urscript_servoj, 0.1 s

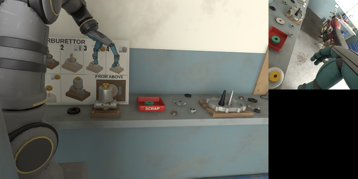R joints 42 9 40 88 -40 99 110, 405 -147 231, 0 0 -100, -41 -91 0, 59, tips 12 3 104, 20 75 105, 5 75 106. Torso joints 485. Base. Camera -227 -163 376, 92 -14 -36, -13 -99 6
servoj([0.7345, 0.1608, 0.6917, 1.5281, -0.7039, 1.7291, 1.9271])
rq_move(67)
set_thumb([0.012, 0.003, 0.104])
set_index([0.020, 0.075, 0.105])
set_middle([0.005, 0.075, 0.106])
set_torso([0.485])
set_base([0.000, 0.000, 0.0000])

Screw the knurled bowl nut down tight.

servoj([0.7411, 0.1468, 0.6908, 1.5344, -0.6963, 1.7261, 1.9028])
rq_move(66)
set_index([0.020, 0.076, 0.105])
set_middle([0.005, 0.076, 0.105])
set_base([0.000, 0.000, -0.0003])
